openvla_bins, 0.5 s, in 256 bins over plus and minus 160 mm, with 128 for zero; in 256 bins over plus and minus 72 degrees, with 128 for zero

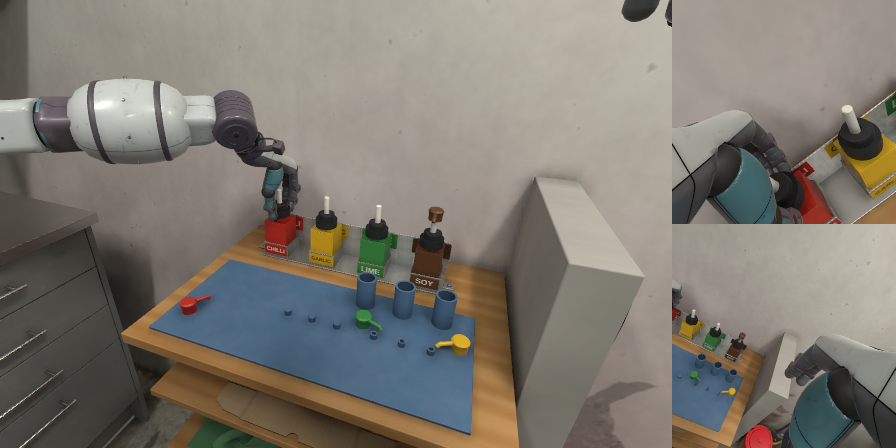R 175 -121 173, -2 90 44, 46 -38 80, 119, tips 21 -14 152, 30 130 154, 6 130 155. L -133 -39 867, -4 89 45, -43 39 -81, 41, tips 21 -26 153, 30 -88 154, 5 -87 155. Camera 472, 2 -90 -44

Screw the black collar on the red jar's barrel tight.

128 128 128 128 128 128 255 128 128 128 128 128 128 128 128 128 128 129 128 126 190 159 57 128 128 128 128 128 128 128 128 128
